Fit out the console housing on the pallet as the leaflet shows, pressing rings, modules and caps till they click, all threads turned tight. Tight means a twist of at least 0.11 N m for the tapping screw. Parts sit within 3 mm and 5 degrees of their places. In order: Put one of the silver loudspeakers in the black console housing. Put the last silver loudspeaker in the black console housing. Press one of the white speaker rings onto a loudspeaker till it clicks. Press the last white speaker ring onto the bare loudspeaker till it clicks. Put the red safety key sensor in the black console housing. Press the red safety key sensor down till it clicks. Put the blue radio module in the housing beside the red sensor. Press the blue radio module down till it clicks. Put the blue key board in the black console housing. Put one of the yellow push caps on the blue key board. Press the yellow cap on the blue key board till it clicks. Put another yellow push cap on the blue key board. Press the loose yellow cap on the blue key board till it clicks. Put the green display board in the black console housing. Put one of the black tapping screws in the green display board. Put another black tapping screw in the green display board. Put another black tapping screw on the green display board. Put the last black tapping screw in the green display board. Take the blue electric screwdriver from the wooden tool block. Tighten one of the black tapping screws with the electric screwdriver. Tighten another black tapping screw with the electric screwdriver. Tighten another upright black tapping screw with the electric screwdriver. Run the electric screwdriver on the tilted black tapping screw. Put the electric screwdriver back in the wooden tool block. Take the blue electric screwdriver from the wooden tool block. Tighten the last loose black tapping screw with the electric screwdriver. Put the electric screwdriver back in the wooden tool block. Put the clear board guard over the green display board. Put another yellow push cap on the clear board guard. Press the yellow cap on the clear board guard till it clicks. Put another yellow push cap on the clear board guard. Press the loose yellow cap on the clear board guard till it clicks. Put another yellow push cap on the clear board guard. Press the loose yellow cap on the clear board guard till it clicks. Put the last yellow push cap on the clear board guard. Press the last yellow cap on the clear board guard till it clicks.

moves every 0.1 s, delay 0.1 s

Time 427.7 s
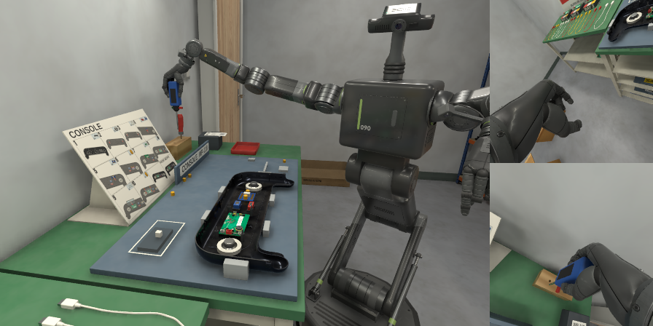C520 R421536580501600498403502522036t515520624i520571626m503572625r488572619l472568609e516518580 L616568378501600500569500573025t515480625i515426626m506456574r490460566l479461559e710504401

R488537512
R495528505
R499514499500500501500
hold
hold
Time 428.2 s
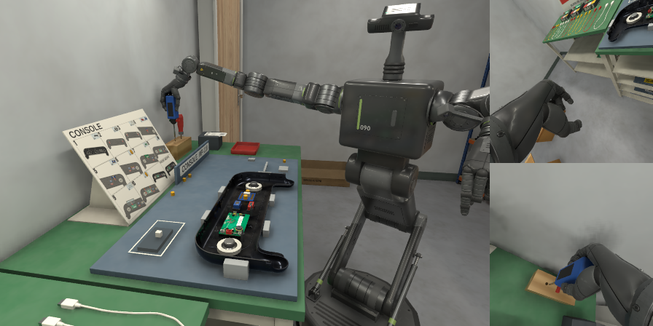C520 R417550585501600499404501526036t515520625i519571626m503572625r488572619l472568609e515523580 L616568378501600500569500573025t515480625i515426626m506456574r490460566l479461559e711504401

hold
hold
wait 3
R502497498
R502496497
R502497498
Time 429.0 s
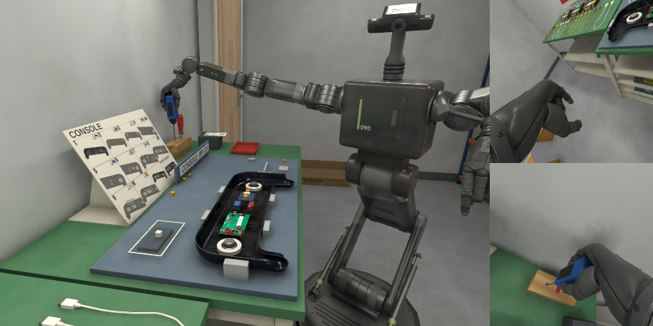C520 R417550585500600499404501526036t515520625i519571626m503572625r488572619l472568609e515523580 L616568378501600500569499573025t515480625i515426626m506456574r490460566l479461559e710504401

hold
Rt500540485m501490497r501492498
hold
hold
hold
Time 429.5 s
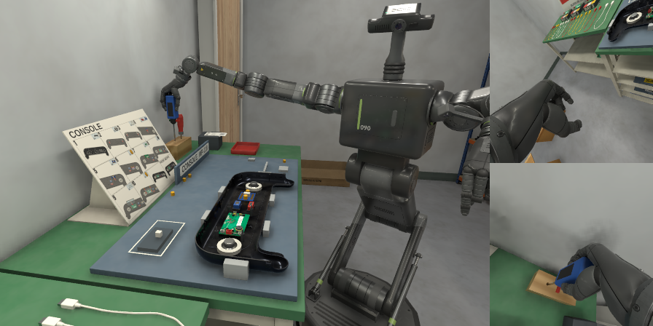C520 R417550584500600499404501526036t515520624i519571626m504572625r488572619l472568609e516523580 L616568378501600500569499573025t515480625i515426626m506456574r490460566l479461559e710504401

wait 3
R501499499500499500500
R501501498499498500500
R501502499
R501503499
R501503499
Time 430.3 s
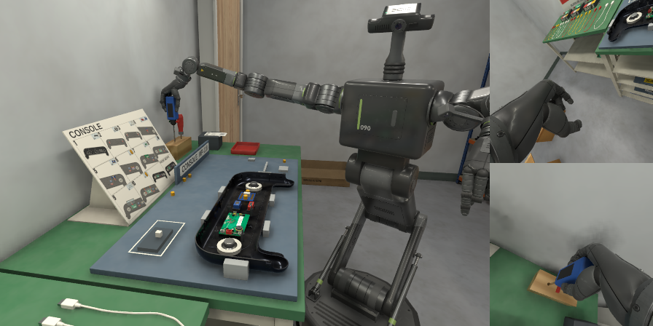C520 R417551584500600498403501525036t514520624i519571626m504572625r488572620l472568609e516523581 L616568378501600500569499573025t515480625i515426626m506456574r490460566l479461559e710504401

R501502499
hold
R502498499
hold
hold
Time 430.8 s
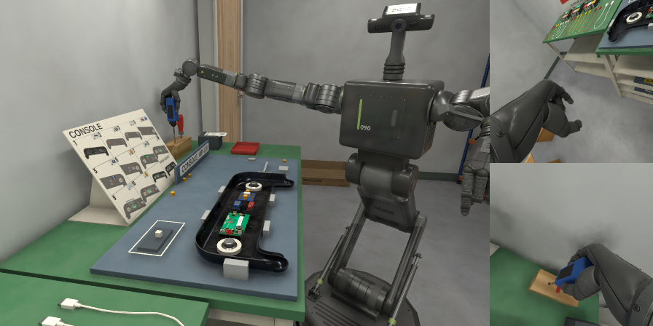C520 R417553584500600498403501525036t514520624i519571626m504572625r488572620l472568609e516524581 L616568378501600500569499573025t515480625i515426626m506456574r490460566l479461559e710504401

hold
R501508499
R501518499
R501526500
R502533503t505542483i501477492m501489496r500498501
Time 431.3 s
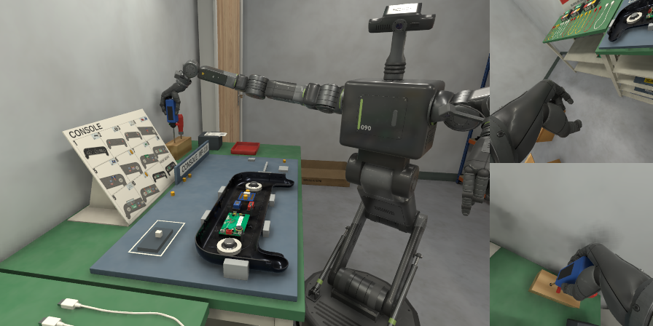C520 R417555583499600498403499524036t514520624i520570625m504572625r488572619l472568609e516525582 L616568378500600500569500573025t515480625i515426626m506456574r490460566l479461559e710504401

R500538507
R497524503
R500507499
R503499497t503541484r501495500
R503497497500500501500
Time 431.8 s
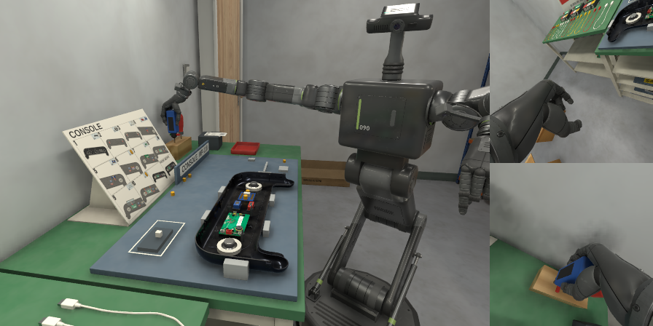C520 R417567584501600498403501525036t515521624i522571625m504572625r488573621l472568609e518529586 L615568379501600500569499573025t515480625i515426626m506456574r490460566l479461559e710504401

R501500499
hold
Rr500494499
hold
hold
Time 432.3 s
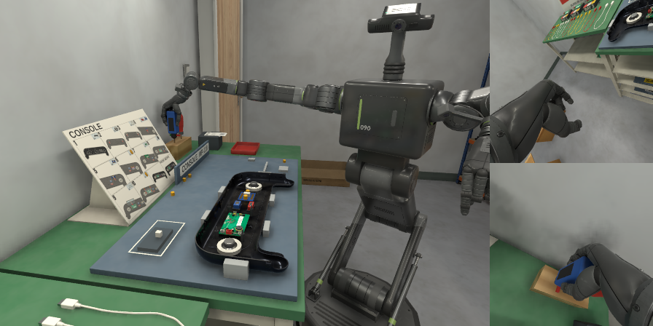C520 R417568584500600498403501525036t515521624i522571625m504572625r488573621l472568609e518530586 L616568378501600500569500573025t515480625i515426626m506456574r490460566l479461559e710504401

hold
R501498499t501522494i499488497m500494498r500497499
Rt501500500i500499500m500499500r501500500
Rt500499500i500501500m500501500r500501500l500501500
Rt500499500i500502500m500502500r500502500l500502500
Rt500499500i500502500m500503500r500503500l500503500
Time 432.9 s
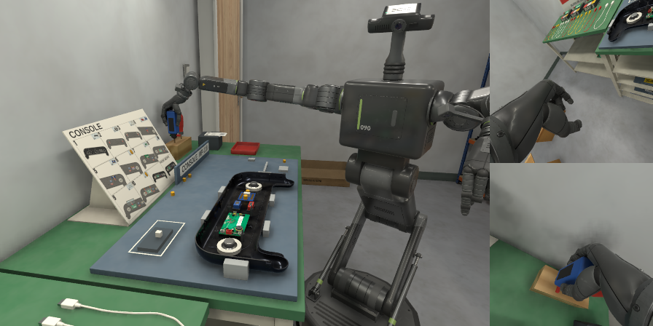C520 R417568584500600498403501525040t516518625i521572626m504573625r488573621l472568609e518530586 L616568378501600500569500573025t515480625i515426626m506456574r490460566l479461559e711504401

Rt500499500i500502500m500503500r500503500l500504500
Rt500493500i500507500m500508500r500508500l500513500
R501499500t499490500i500511500m500511500r500511500l501514500
Rt499493500i500508500m500507500r500508500l501510500
Rm500502500r500502500l500504500
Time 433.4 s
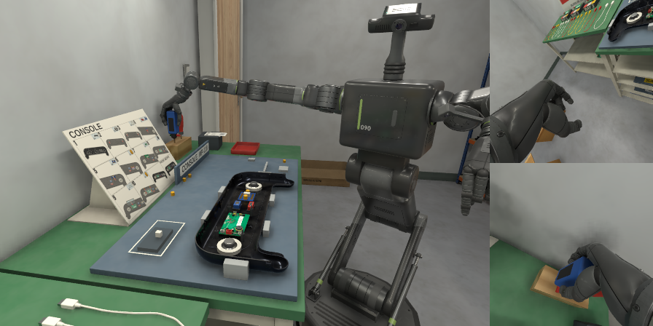C520 R417567584500600498403501525054t515512625i521580626m504582625r488583621l472581609e518529585 L616568378501600500569500573025t515480625i515426626m506456574r490460566l479461559e710504401

Rl499503500
hold
R501494499t500501500l500501500
R501486499
R501477499
R501472499
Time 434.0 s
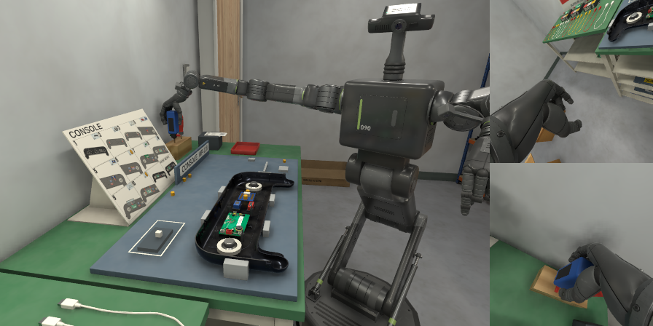C520 R417565584500600498403501525060t515509625i522584626m504584625r488585621l472587609e518529585 L616568378501600500569499573025t515480625i515426626m506456574r490460566l479461559e710504401

R501470499
R501470499
R501472499
R500475498
R500482499
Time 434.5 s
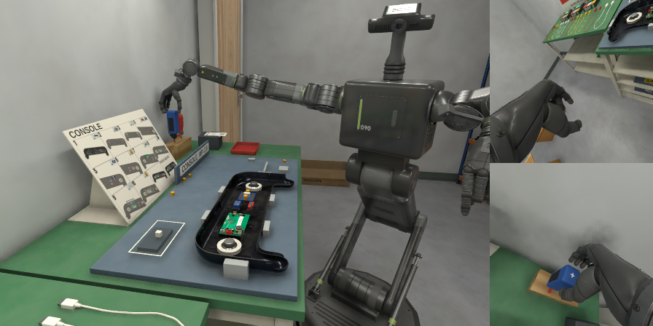C520 R417552584500600498403501525060t515509625i522584626m504584625r488585621l472587609e516524581 L616568378501600500569500573025t515480625i515426626m506456574r490460566l479461559e710504401

hold
R501497499
hold
hold
hold
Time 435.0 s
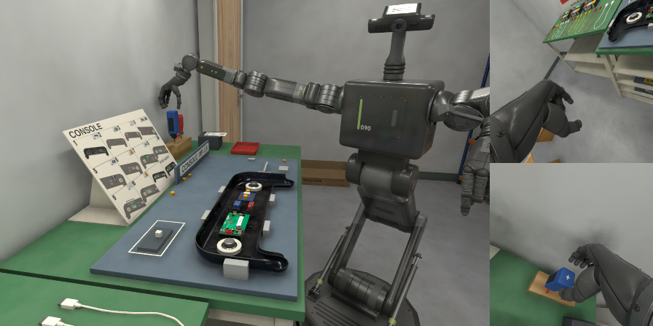C520 R417548584500600498403501525060t515509625i522584626m504584625r488585621l472587609e515522579 L616568378501600500569499573025t515480625i515426626m506456574r490460566l479461559e710504401

Rt500498500i499504500m500495499r500499500
Rt500491501i497511501m500479490r500485496l501493501
Rt500484500i495517500m501466472r501462478l504470495
Rt500482498i495516497m502468457r502460459l507453473
Rm502482466r503475457l505463454
R501498499r502492472l502486460
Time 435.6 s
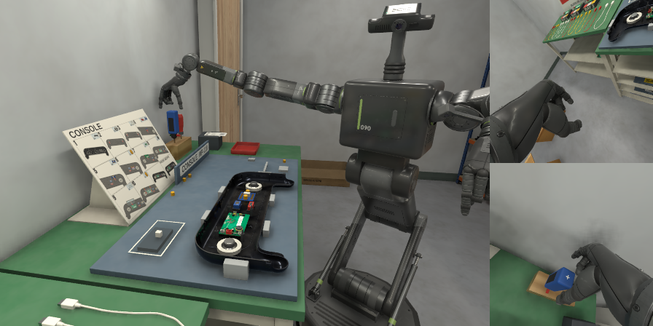C520 R417548584500600498403501525066t515494625i517601625m505549596r489547598l476553602e515522579 L616568378501600500569500573025t515480625i515426626m506456574r490460566l479461559e710504401

Rm500498493l500501481
Ri500501500m500500495r500499494l501500495
Rr500501495l500500496
hold
Rl500500498
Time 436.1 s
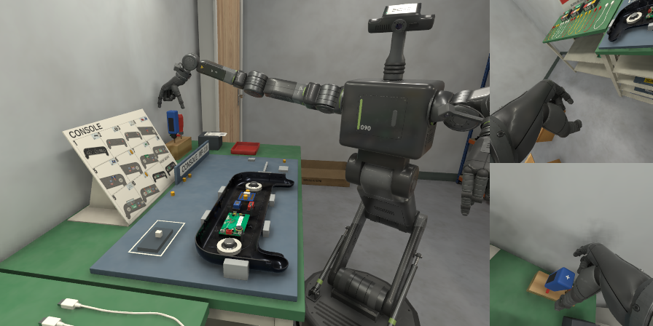C520 R417548584500600498403501525071t515488623i515606623m506544575r490539568l479538562e515522579 L616568378501600500569500573025t515480625i515426626m506456574r490460566l479461559e710504401

R501495498t500508501i499489502
R504486494500498501500t500514502i499484501
R507475487501496501500t500514499i500483495
R513465476502494501500t500512493i500487488
R519462464503492501500t500511487i501488484
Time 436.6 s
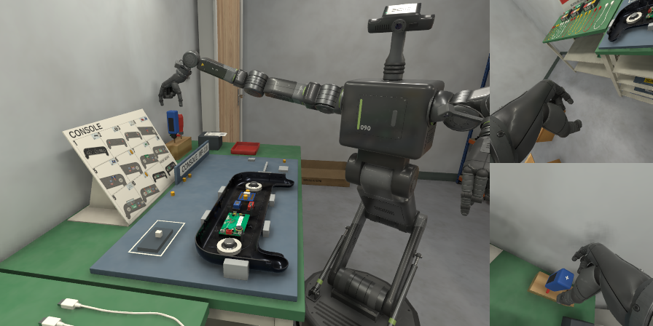C520 R418543582499600498403500522050t515501624i515589624m506544575r490540566l479539560e515521580 L616568378501600500569499573025t515480625i515426626m506456574r490460566l479461559e710504401

R524469456503489502500t501511485i501490489
R527480451503488502500t501510489i502490495
R529490448503487502500t501512494i501491499
R529496446504486502500t501510498i501488500
R530499445504486501500t501511499i501490500
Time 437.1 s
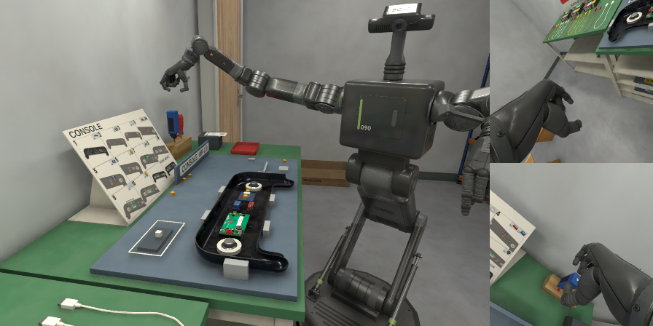C520 R429530561496600503400495504023t516519607i517571608m506544575r490540566l479539560e518522584 L616568378501600500569500573025t515480625i515426626m506456574r490460566l479461559e710504401

R530500445504486501500i501494500e502500502
R530500445503486502500t501505500i501497500
R529500446503486502500i500498499
R529500445503486501500t500501498i501492496m500500498r500500499l500501499
R529500446503487501500t500499500i500499500m501500500r499500500l500501500
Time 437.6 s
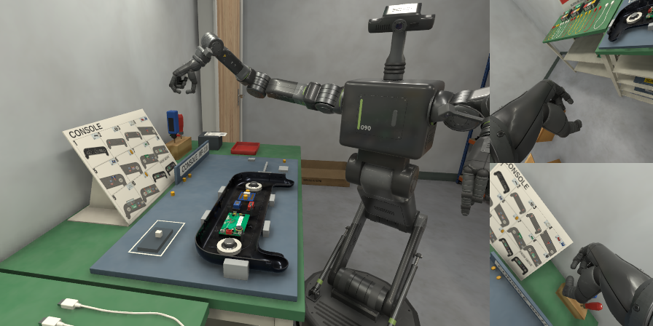C520 R443530534490599509402492480007t517531607i518562608m506543574r490540566l479539560e518523585 L616568378501600500569499573025t515480625i515426626m506456574r490460566l479461559e710504401

R529500446504487502500t500501499i500499500
R529500446504486502500t501510497i501494497m500500499r500500498l500500499
R529499446504486502500t500502500i500502500m499500500r500500501l500499500e493487481
R530499446503486502500t500500501r500500501
R530498447503487502500m500500501r500500501
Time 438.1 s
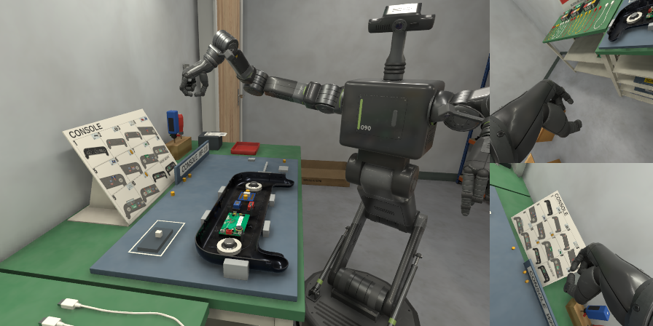C520 R459531505484598513411491455000t518536605i519557606m506543573r490540566l478539559e514518575 L616568378501600500569499573025t515480625i515426626m506456574r490460566l479461559e710504401

R529499447503487502500
R529499446504486502500
R528500447504486502500
R529500447504486502500
R529499448503487502500
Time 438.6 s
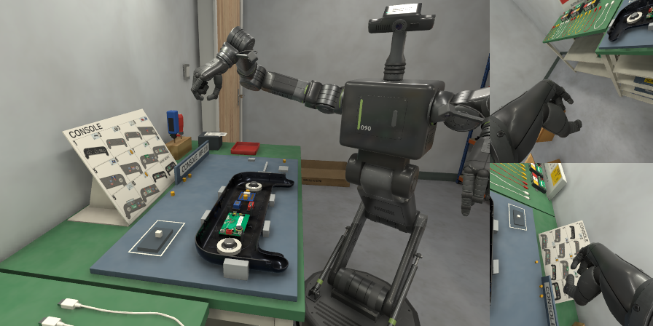C520 R473531478477596515424492435003t518534606i518561607m506543574r490540566l478539559e510512559 L616568378501600500569499573025t515480625i515426626m506456574r490460566l479461559e710504401

R530499448503487502500e498487462
R529501449503487502500e500487461
R528505449503486502500e501491460
R528512450503487502500e502494460
R526523454503488502500e502500463
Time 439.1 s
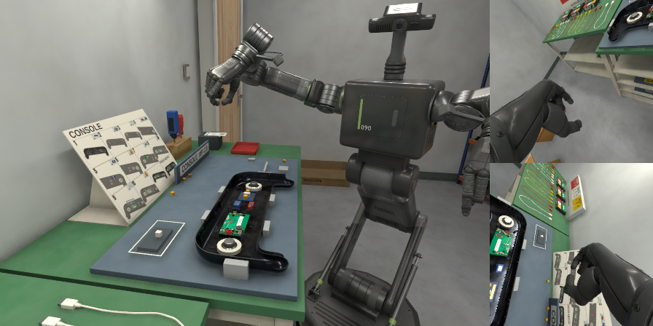C520 R487532452470594514442494419003t518534606i518561607m506543574r490540566l478539559e510507539 L616568378501600500569499573025t515480625i515426626m506456574r490460566l479461559e710504401

R523532460503489502500e500509469
R518543467502491501500e499514474
R515548473501493501500e498518479
R513552477501494501500
R513552478501494501500
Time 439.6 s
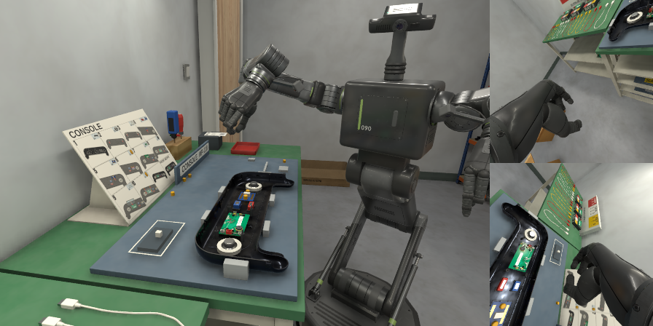C520 R496549434466593514454497411003t518534606i518561607m506543574r490540566l478539559e510511527 L616568378501600500569499573025t515480625i515426626m506456574r490460566l479461559e710504401

R513553478501493501500
R513552478501493501500
R513553478501494501500
R513552478501494501500
R513552479501494501500
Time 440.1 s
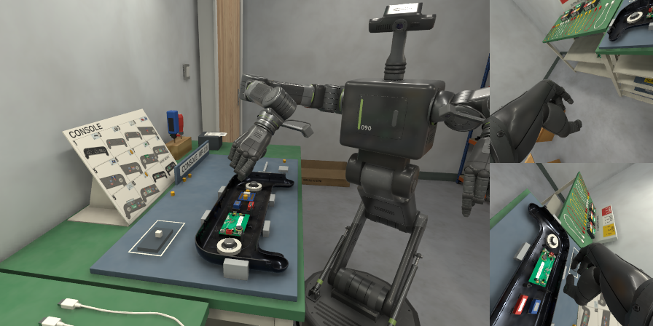C520 R502576422463592513464499407004t518534606i518561607m506543574r490540566l478539559e510523516 L616568378501600500569499573025t515480625i515426626m506456574r490460566l479461559e710504401

R511548481501495501500
R507539488
R503526495500498500500
R500512500
R500504502
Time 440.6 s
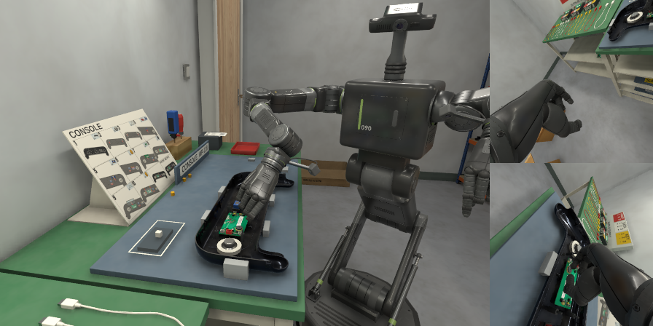C520 R507597414461591512471500404004t518534606i518561607m506543574r490540566l478539559e513534507 L616568378501600500569499573025t515480625i515426626m506456574r490460566l479461559e710504401

hold
hold
hold
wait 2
R499498502
R499499503
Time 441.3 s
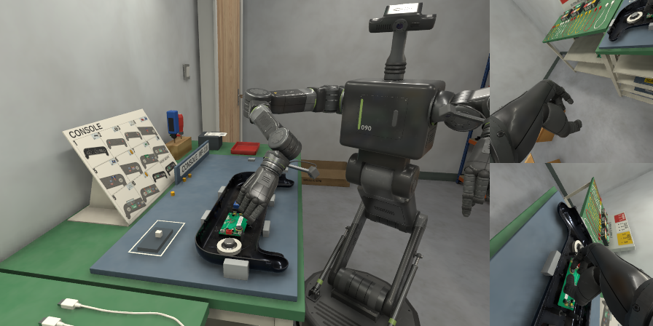C520 R507599414461591512472500404004t518534606i518561607m506543574r490540566l478539559e513535507 L616568378501600500569499573025t515480625i515426626m506456574r490460566l479461559e710504401

R499499503
hold
hold
R500504501500502500500
R499510501500503499500
R499514501499504498500
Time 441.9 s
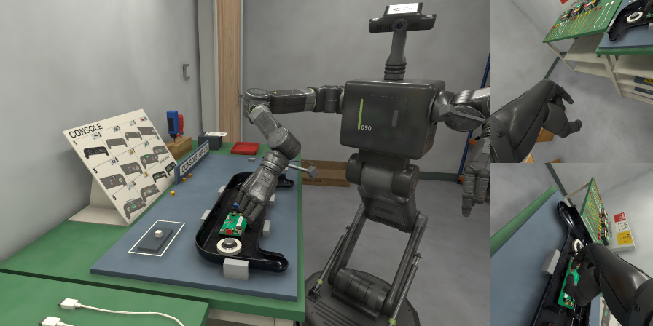C520 R506599415461591512471500404004t518534606i518561607m506543574r490540566l478539559e513535507 L616568378501600500569499573025t515480625i515426626m506456574r490460566l479461559e710504401

R499513501499504498500
R499509502
R500504501
R500502501
R500502501
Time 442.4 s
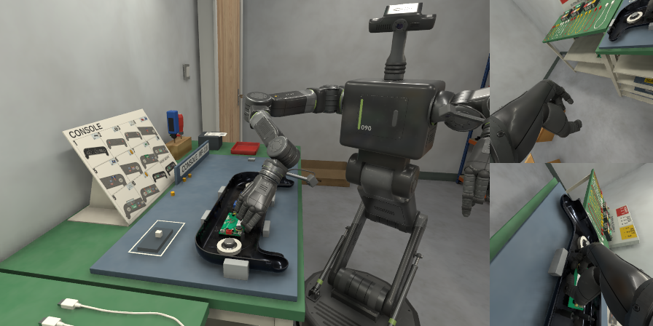C520 R506605415464592513466500406004t518534606i518561607m506543574r490540566l478539559e514538506 L616568378501600500569499573025t515480625i515426626m506456574r490460566l479461559e710504401

hold
hold
Rt500503500i500498500
Rt500505500i500496500
hold
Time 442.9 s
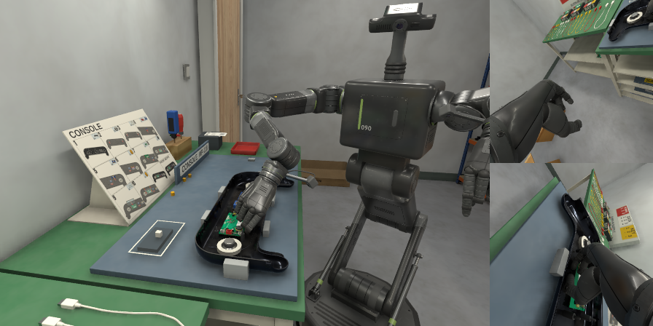C520 R506606415464592513466500406002t518535606i518560607m506543574r490540566l478539559e514539506 L616568378500600500569499573025t515480625i515426626m506456574r490460566l479461559e710504401

Ri500496500
Ri500496501
Rt500501500i501496501
Rt500498499i500500499
Rm500500498r500500498l501501499
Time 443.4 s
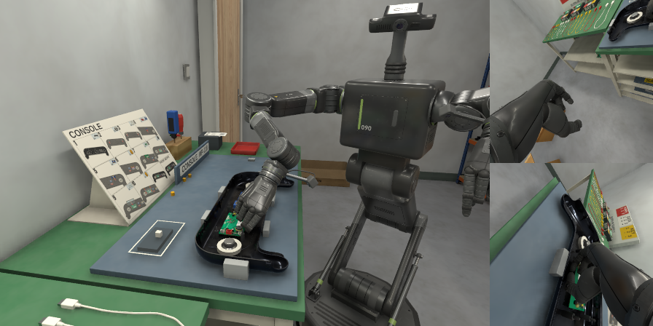C520 R506605414464592513466500406000t518538607i519555608m506543574r490540566l478539559e514539506 L616568378500600500569499573025t515480625i515426626m506456574r490460566l479461559e710504401

Rt500502499i500498499r500500497l501501498
Rt500502500m500500497
Rl500500498
hold
Rr500501499
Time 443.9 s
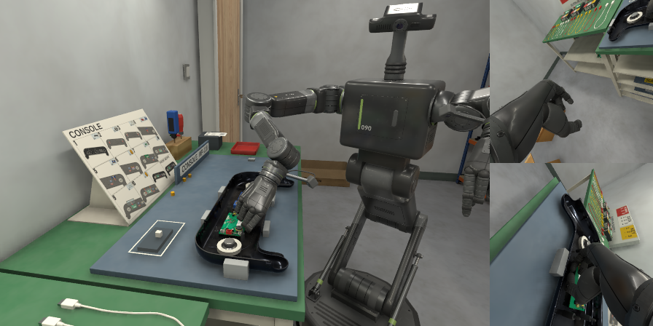C520 R506605415464592513466500406000t517537606i519555608m506543571r490540563l479539557e514539506 L616568378501600500569499573025t515480625i515426626m506456574r490460566l479461559e710504401

hold
hold
R500498502
R500496502
R500493501
R500490501
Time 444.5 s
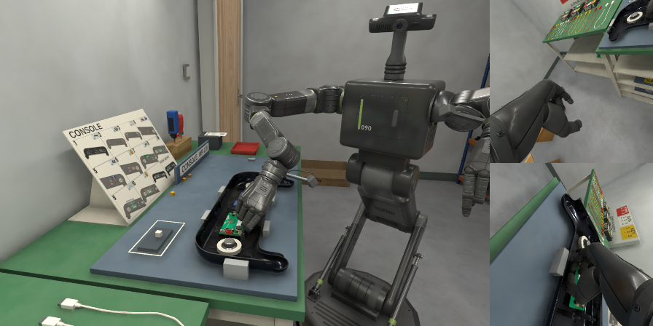C520 R506605415464592513466500406000t517537606i519555608m506543571r490541562l479539556e514538506 L616568378501600500569499573025t515480625i515426626m506456574r490460566l479461559e710504401

R500489501
R500490501
R500493501
hold
hold
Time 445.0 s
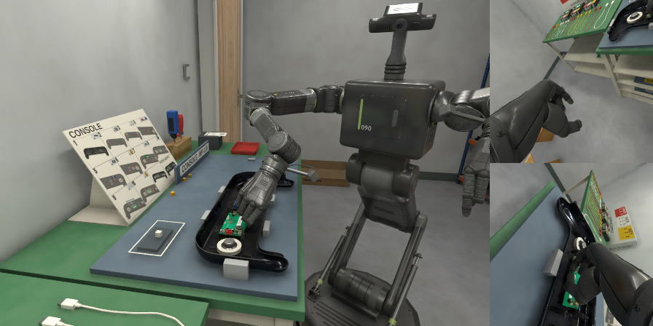C520 R506601415463592513466500406000t517537607i519555608m506543571r490541562l479539556e514536506 L616568378501600500569499573025t515480625i515426626m506456574r490460566l479461559e710504401

hold
hold
R500488501
R500477501
R500471501
R500475502
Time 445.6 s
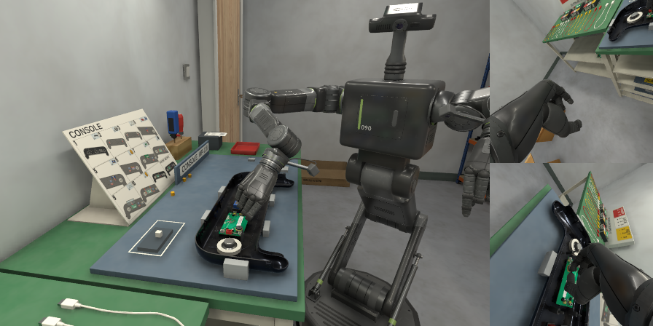C520 R506594415464592513466500406000t517537607i519555608m506543571r490541562l479539556e513533507 L616568378501600500569499573025t515480625i515426626m506456574r490460566l479461559e710504401

R500484502
hold
R500498501
hold
hold
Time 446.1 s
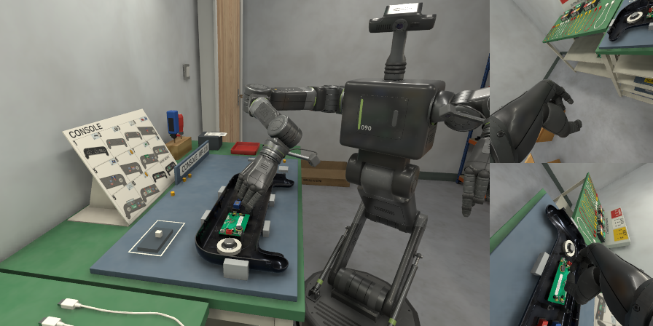C520 R506591415464592513466500406000t517537607i519555608m506543571r490541562l479539556e513531507 L616568378501600500569499573025t515480625i515426626m506456574r490460566l479461559e710504401

B498499496
B494496483
B487491466
B480487450
B476484440
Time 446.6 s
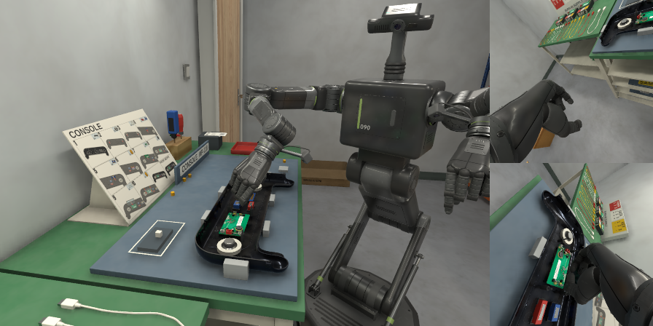C520 R501591427465592516460501408000t517537607i519555608m506543571r490541562l479539556e514531516 L608569383500600501573499568025t515480625i515426626m506456575r490460566l479461559e705504401

B473483434
B474484436
B476485440
B481488452
B487491466
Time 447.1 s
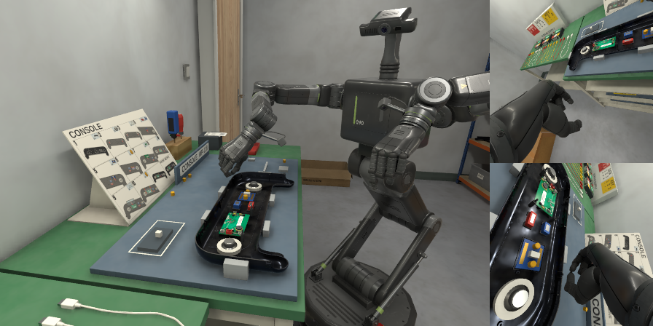C520 R489590480470592524439500421000t517537607i519555608m506543571r490541562l479539556e525531565 L582568411501600500588499548025t515480625i515426626m506456574r490460566l479461559e679504403

B494496484
B497497490
B494492480
B489485461
B484479446
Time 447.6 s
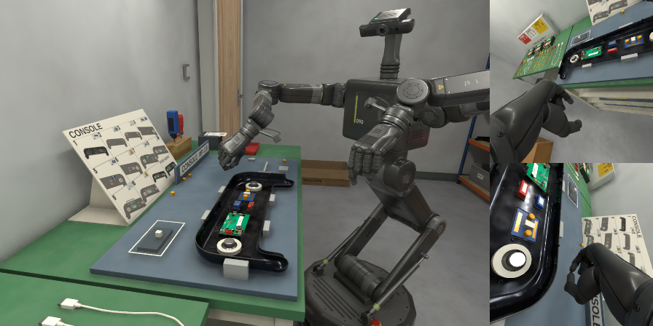C520 R488591492471592527433501425000t517537606i519555608m506543571r490541562l479539556e528531574 L576569417501600501591499541025t515480625i515426626m506456574r490460566l479461559e674504404

B481476437
B480475435
B481476437
B484480447
B488485460
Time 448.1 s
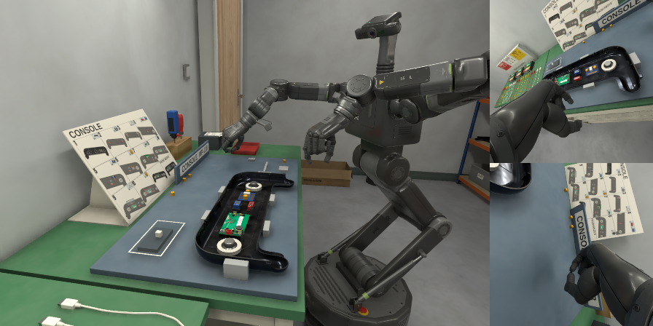C520 R488590546478592532418500443000t517537606i519555608m506543571r490541562l479539556e545531614 L556568453501600500598500519025t515480625i515426626m506456574r490460566l479461559e649504415

B493491476
hold
hold
hold
hold
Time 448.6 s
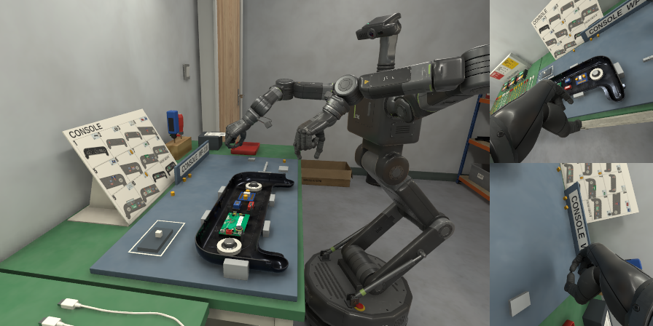C520 R489590558480592533415500448000t517537606i519555608m506543571r490541562l479539556e553531626 L552568461501600500599499514025t515480625i515426626m506456574r490460566l479461559e640504420

hold
hold
R505499499496501499500
R510500494493502497500
R515502489488502494500
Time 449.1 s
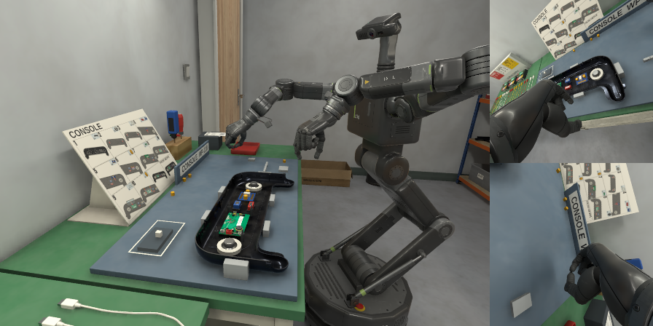C520 R491590557481593530414499448000t517537606i519555608m506543571r490541562l479539556e553531626 L552568461501600500599499514025t515480625i515426626m506456574r490460566l479461559e640504420

R517503485485502492500
R518503483483503492500
R518503482483503492500
R518503482483503492500
R518503482483503492500
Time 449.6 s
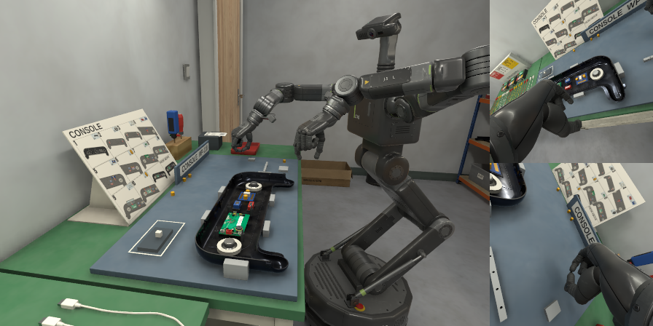C520 R499593548494600506412498453000t517537607i519555608m506543571r490541562l479539556e554535630 L552568461501600500599499514025t515480625i515426626m506456574r490460566l479461559e640504420

R519504483482503492500
R519504482482503491500
R518504483482503491500
R518505483483503492500
R518505483483503492500
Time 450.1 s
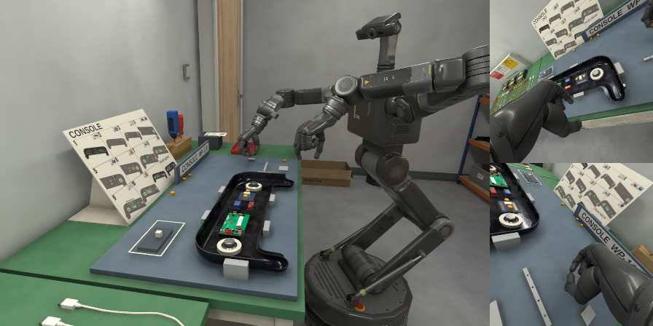C520 R509595537509597476409498458000t517537606i519555608m506543571r490541562l479539556e556543633 L552568461501600500599499514025t515480625i515426626m506456574r490460566l479461559e640504420

R519505482483502492500
R519505483482502492500
R519506483483503492500
R518505483483503492500
R517505484484502493500
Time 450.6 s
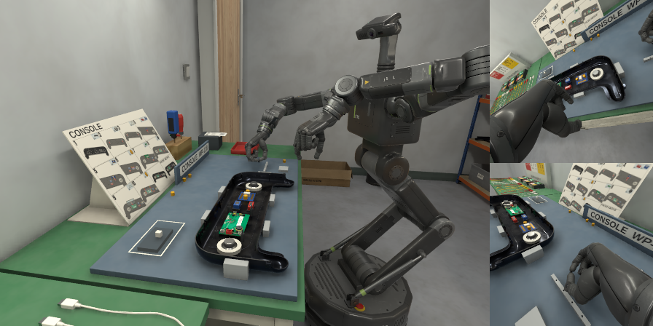C520 R518598527519584449407499463000t517537607i519555608m506543571r490541562l479539556e558553636 L552568461501600500599499514025t515480625i515426626m506456574r490460566l479461559e640504420

R514506488487502494500
R510507492491501496500
R505504496495501498500
hold
R501499501
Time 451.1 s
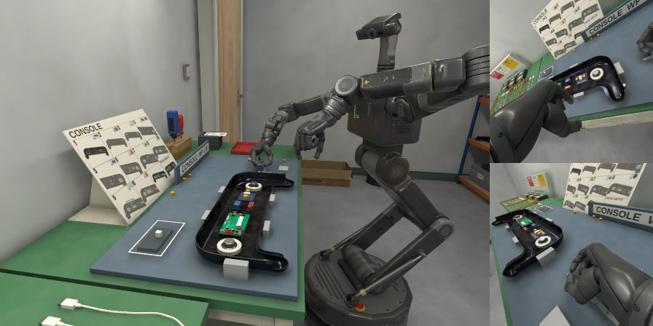C520 R523600521524572435406500466000t517537606i519555608m506543571r490541562l479539556e561562636 L552568461501600500599499514025t515480625i515426626m506456574r490460566l479461559e640504420

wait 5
R500500501
hold
hold
hold
L497502505498501504500t500495500i500505500
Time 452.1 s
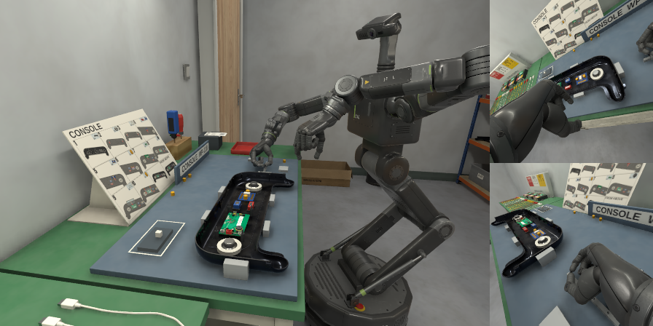C520 R523601521524572435406500466000t517537607i519555608m506543571r490541562l479539556e561562636 L552568461501600500599499514025t515480625i515426626m506456574r490460566l479461559e640504420

L493505510496501507500t500493500i500507500
L489509515493502512500i500507500
L486512519492503515500t500495500i500506500
L484514522491504517500t500498499i500504499m500501499
L483514522491504518500t500498499i500503499r500500499l500500499
